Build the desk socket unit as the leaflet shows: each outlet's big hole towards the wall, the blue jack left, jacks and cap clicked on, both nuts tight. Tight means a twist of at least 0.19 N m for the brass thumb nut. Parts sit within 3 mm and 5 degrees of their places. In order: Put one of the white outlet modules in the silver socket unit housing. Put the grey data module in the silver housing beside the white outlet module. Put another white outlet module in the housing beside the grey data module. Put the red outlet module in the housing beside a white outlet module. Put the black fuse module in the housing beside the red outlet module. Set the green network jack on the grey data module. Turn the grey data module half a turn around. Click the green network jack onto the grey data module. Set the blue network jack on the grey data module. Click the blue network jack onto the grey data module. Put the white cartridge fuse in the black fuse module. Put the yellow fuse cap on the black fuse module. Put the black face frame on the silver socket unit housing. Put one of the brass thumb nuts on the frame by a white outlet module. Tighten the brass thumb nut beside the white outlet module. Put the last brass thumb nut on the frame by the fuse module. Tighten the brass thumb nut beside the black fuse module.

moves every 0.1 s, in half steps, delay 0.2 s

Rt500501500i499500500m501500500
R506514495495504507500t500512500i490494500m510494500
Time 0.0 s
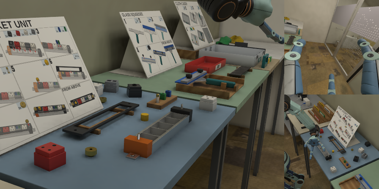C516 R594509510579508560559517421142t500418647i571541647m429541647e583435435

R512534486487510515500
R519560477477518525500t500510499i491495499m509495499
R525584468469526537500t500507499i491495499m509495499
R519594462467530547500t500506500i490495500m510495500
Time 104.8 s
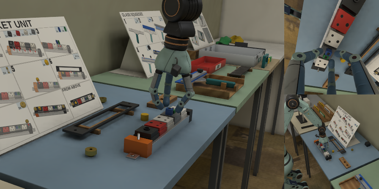C516 R519570478493600506414491550030t500466647i515508647m485508646e562440436

R483510510495500494500
R495514504
R499516502
R500518500
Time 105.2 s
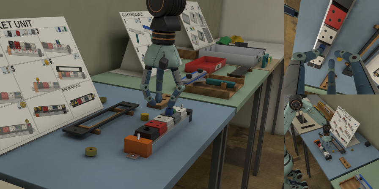C516 R514569481500600500414500550030t500466647i515508647m485508646e557443440

R498520499
R500520500t500497502
R500510500t500497502
R501490498t500496502
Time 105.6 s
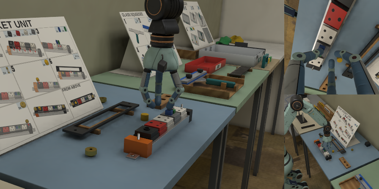C516 R514572481501600500414501550029t500467646i515508647m485508646e556445441

R501476498t500496502
R501478498t500499500
Rt500501499
Rt500502499
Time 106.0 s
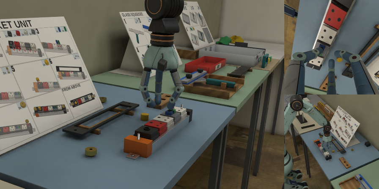C516 R514569481500600500414500550031t500464648i515508647m485508646e558443440

hold
R499498504502500501500t500507500i502501500m499501501
R502494518512498511500t500513500
R504488540521498522500t500513500i501501500m499501500
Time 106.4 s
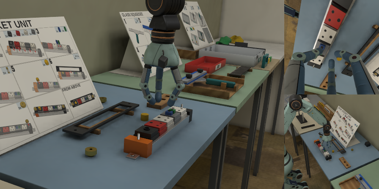C516 R514568481500600500414500551030t500465647i515508647m485508646e558443440

R505486569529496528500t500503499i496498498m504498498
R505492597535494530500t500507496i488493494m511493494
R506496612526494518500t500503500i501501500m499501500
R507500618512494501500
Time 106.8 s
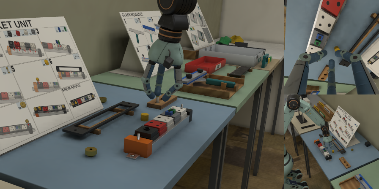C516 R514566494483597517414477546021t500477647i514508646m486508646e563441440

R503508617489494485500
R502516612471494472500
R501524589468496470500
R501528557474498474500
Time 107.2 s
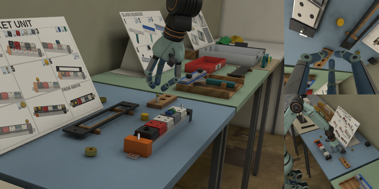C516 R515567519485597516412479542021t500481647i516509646m485509646e558451456

R502518526486500485500
hold
hold
hold
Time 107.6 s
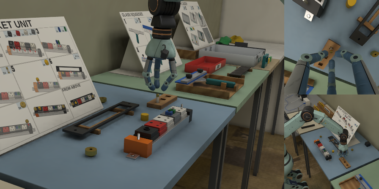C516 R515572529500600500409500542022t500481647i516510646m484510646e553462466

R500514500
R502528501
R500530500
R500526500
